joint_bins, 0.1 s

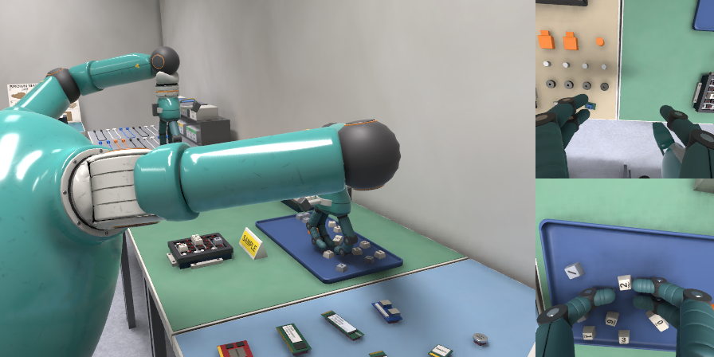R joints 109 83 -78 106 97 -83 -26, 512 -289 13, -1 0 -100, 27 96 -1, 20, tips 0 -20 130, 12 17 131, -12 17 131. L joints 130 75 -73 108 -69 99 -49, 473 186 171, 1 0 -100, -41 -91 0, 97, tips 0 58 145, 12 -57 146, -12 -57 147. Torso joints 342. Base. Camera -238 -799 417, 71 65 -26, 67 -74 -3

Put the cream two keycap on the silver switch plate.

128 128 128 128 128 128 128 25 128 128 128 128 127 128 128 127 128 128 128 128 128 128 128 128 198 128 128 128 128 128 128 128 128 128 128 128 128 128
